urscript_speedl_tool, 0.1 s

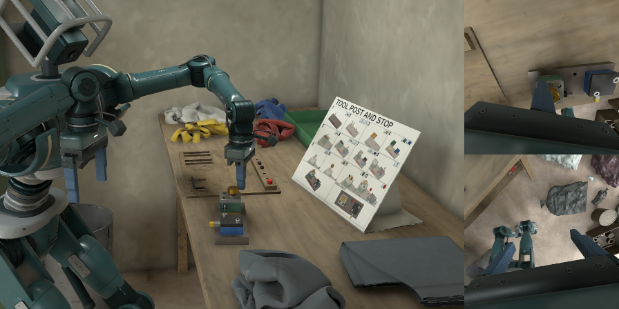R -289 460 1146, 0 100 0, -25 0 -97, 110. L 28 628 1572, 0 100 0, -31 0 -95, 0. Base. Camera 1519, 0 32 95, 100 0 0

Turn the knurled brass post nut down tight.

speedl(in_tool([0.000, 0.000, 0.000, 0.00, 0.00, 0.00]), a=5) # right
rq_move(0) # right
speedl(in_tool([-0.124, 0.007, -0.001, 0.00, 0.00, 0.00]), a=5) # left
rq_move(254) # left
set_base([0.000, 0.000, 0.00])
